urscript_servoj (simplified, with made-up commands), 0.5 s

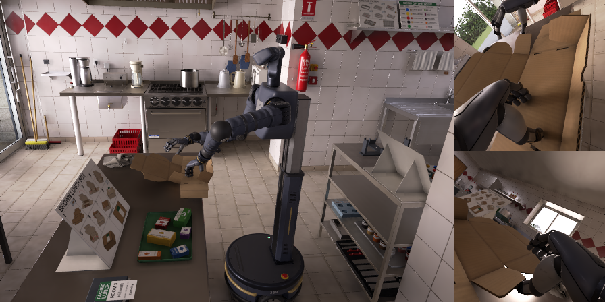R joints 10 21 -4 78 107 -41 -88, 607 -204 952, 58 48 -66, 50 43 75, 63, tips 15 8 124, 21 85 125, 4 85 125, -12 86 122, -28 88 110. L joints 84 25 -128 104 24 -31 76, 463 24 898, 1 0 -100, -67 75 -1, 61, tips 15 -9 125, 21 -85 125, 4 -85 126, -13 -86 122, -27 -88 109. Torso joints 829. Base. Camera 538 1677 1740, -14 -91 -38, -99 14 3
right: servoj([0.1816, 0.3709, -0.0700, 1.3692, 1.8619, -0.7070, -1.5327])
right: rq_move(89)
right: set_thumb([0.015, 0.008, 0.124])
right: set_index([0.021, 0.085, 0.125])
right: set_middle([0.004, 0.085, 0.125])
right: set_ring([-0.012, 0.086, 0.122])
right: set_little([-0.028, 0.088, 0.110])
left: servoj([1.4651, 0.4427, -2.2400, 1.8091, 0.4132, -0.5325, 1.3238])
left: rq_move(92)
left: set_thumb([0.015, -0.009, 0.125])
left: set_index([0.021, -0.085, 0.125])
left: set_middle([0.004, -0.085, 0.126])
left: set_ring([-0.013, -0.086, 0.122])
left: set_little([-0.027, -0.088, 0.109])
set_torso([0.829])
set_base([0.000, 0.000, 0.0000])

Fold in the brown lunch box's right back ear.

right: servoj([0.3616, 0.5181, -0.3414, 1.4505, 1.6297, -0.7684, -1.1170])
right: rq_move(91)
right: set_thumb([0.019, 0.009, 0.124])
right: set_ring([-0.012, 0.085, 0.122])
left: servoj([1.4383, 0.4388, -2.2417, 1.7821, 0.4025, -0.5249, 1.3274])
left: rq_move(132)
left: set_thumb([0.016, -0.018, 0.125])
left: set_middle([0.003, -0.084, 0.127])
left: set_ring([-0.013, -0.085, 0.122])
set_base([0.000, 0.000, 0.0004])
